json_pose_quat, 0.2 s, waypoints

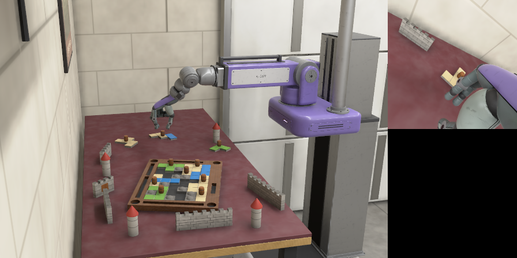R 642 11 100, 0 1 -100, 89 -45 -1, 29, tips 15 25 122, 24 70 123, 6 70 123, -9 32 79, -18 32 70. Base. Camera 925 1762 672, -22 -92 -32, -97 23 -1
{"arm": {"position": [0.642, 0.011, 0.100], "rotation": [0.005, -0.851, -0.526, -0.001], "gripper": 0.029, "thumb": [0.015, 0.025, 0.122], "index": [0.024, 0.070, 0.123], "middle": [0.006, 0.070, 0.123], "ring": [-0.009, 0.032, 0.079], "little": [-0.018, 0.032, 0.070]}, "base": [0.000, 0.000, 0.000]}

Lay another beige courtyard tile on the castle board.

{"arm": {"position": [0.626, -0.083, 0.091], "rotation": [-0.001, -0.950, -0.314, 0.003], "gripper": 0.030, "index": [0.024, 0.069, 0.123], "ring": [-0.009, 0.032, 0.078], "little": [-0.018, 0.032, 0.071]}, "base": [0.000, 0.001, 0.000]}
